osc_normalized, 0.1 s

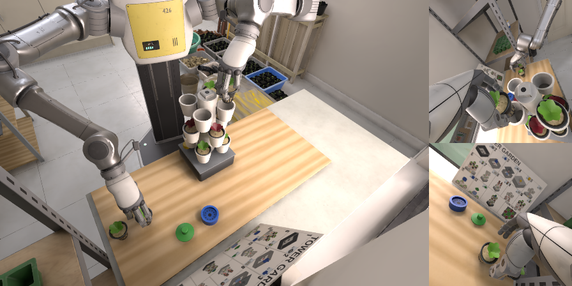R 731 -249 113, 0 0 -100, 98 21 0, 74, tips 11 6 134, 26 96 136, 7 96 136, -11 44 71. L 595 95 383, 1 0 -100, -67 74 -1, 39, tips 14 -22 134, 26 -76 135, 7 -77 135, -11 -47 60. Camera 1094 -166 795, -59 27 -76, 38 92 3

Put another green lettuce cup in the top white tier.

[0.003, 0.001, -0.002, 0.000, 0.000, 0.000, -0.43, 0.000, 0.000, 0.000, 0.000, 0.000, 0.000, 0.000, 0.000, 0.000, 0.000, 0.000, 0.000, -0.005, 0.001, -0.064, 0.000, 0.000, 0.000, 0.54, 0.000, 0.000, 0.000, 0.000, 0.000, 0.000, 0.000, 0.000, 0.000, 0.000, 0.000, 0.000]
